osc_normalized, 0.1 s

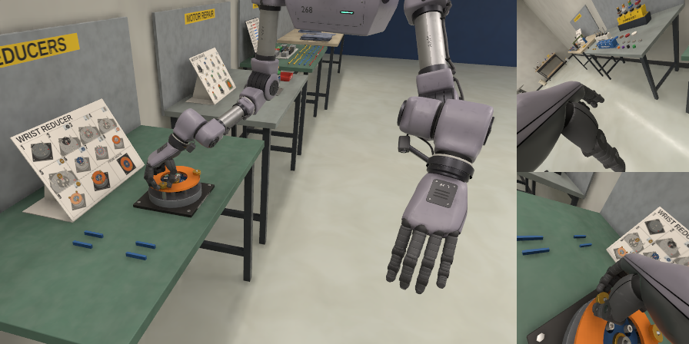R 432 -350 95, 1 2 -100, 75 -66 0, 24, tips 14 28 124, 22 61 124, 5 71 128, -11 41 59, -27 38 54. L 594 426 301, 0 0 -100, -100 0 0, 96, tips 15 12 123, 26 -105 124, 5 -106 125, -16 -106 122, -40 -102 103. Base. Camera 1125 489 692, -73 -50 -46, -57 82 3

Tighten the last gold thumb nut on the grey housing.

[0.001, 0.002, 0.004, -0.002, 0.004, -0.328, 0.93, 0.000, 0.000, 0.000, 0.000, 0.000, 0.000, 0.000, 0.000, 0.000, 0.000, 0.000, 0.000, 0.000, 0.000, 0.000, 0.000, 0.000, 0.000, 0.000, 0.000, 0.000, -1.00, 0.000, 0.000, 0.000, 0.000, 0.000, 0.000, 0.000, 0.000, 0.000, 0.000, 0.000, 0.000, 0.000, 0.000, 0.000, 0.000, 0.000, 0.000]
